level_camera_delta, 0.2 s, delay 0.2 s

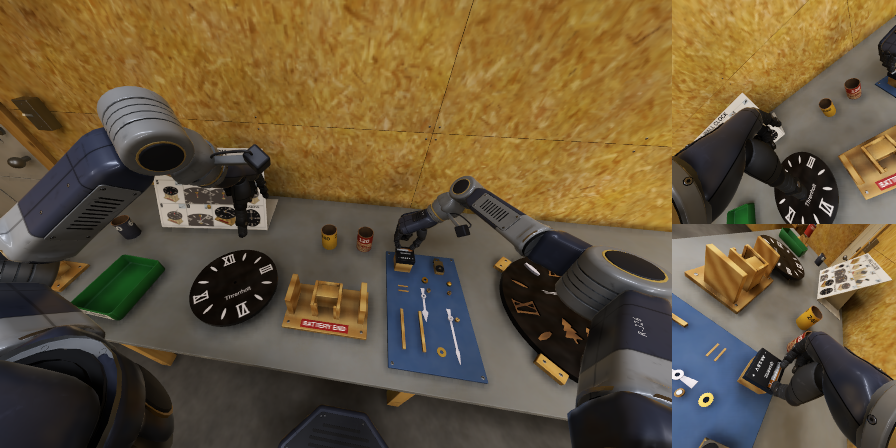R 221 550 456, 0 100 0, -99 0 11, 13, tips 15 27 125, 15 66 125, 6 44 74, -10 40 66, -22 39 60. L -168 307 349, 1 100 0, -14 0 -99, 72, tips 15 12 123, 15 -105 124, 6 -44 75, -10 -40 66, -21 -39 60. Base. Camera 635, 0 70 71, 100 0 0

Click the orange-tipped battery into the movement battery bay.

R501510500500500500494t501507498i501495499m500500498r500500498l501500498 L500500500500500500499t500500500i500500501m500500500r500500500l499500500 B500500500
